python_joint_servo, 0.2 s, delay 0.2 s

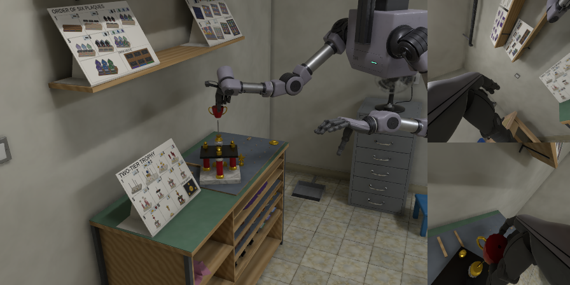R joints 46 0 53 -38 -104 104, 619 -378 377, 13 -3 -99, -33 -95 -1, 33, tips 15 14 112, 24 78 113, 5 45 63, -12 43 55, -28 41 51. L joints -30 12 136 0 -20 0, 421 286 427, 76 4 -65, -65 20 -74, 96, tips 15 12 123, 26 -105 124, 5 -106 125, -16 -106 122, -40 -102 103. Torso joints 681. Base. Camera 1173 1404 975, -26 -89 -38, -95 30 -4
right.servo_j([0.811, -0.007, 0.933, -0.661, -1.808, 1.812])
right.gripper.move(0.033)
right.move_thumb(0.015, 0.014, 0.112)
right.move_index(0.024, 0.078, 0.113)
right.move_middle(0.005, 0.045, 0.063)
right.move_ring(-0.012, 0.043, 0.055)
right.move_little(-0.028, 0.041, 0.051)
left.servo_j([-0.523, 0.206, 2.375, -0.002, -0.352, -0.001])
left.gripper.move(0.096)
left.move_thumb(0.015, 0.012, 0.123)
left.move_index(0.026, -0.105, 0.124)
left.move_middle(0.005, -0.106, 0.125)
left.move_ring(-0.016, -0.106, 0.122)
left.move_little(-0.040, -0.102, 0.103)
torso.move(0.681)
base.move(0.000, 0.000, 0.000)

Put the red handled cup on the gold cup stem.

right.servo_j([0.829, -0.012, 0.885, -0.659, -1.791, 1.855])
right.gripper.move(0.017)
right.move_thumb(0.018, 0.029, 0.110)
right.move_index(0.023, 0.064, 0.110)
left.servo_j([-0.523, 0.209, 2.375, -0.001, -0.352, 0.001])
